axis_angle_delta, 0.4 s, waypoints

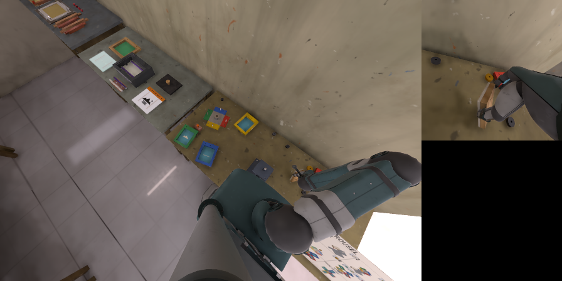R 474 -144 897, 11 14 -98, 82 -58 1, 35, tips 15 11 124, 16 78 125, 6 45 63. Base. Camera -18 210 1850, 27 24 -93, 66 -75 0

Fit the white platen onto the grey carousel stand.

position: -0.2 -0.1 0.4; rotation: 0.47 -0.43 -0.77 17.7; gripper: 2.0; thumb: 0.3 2.8 -0.5; index: 0.2 -2.7 -0.6; middle: 0.0 0.0 0.0
base: 0.0 0.0 0.0
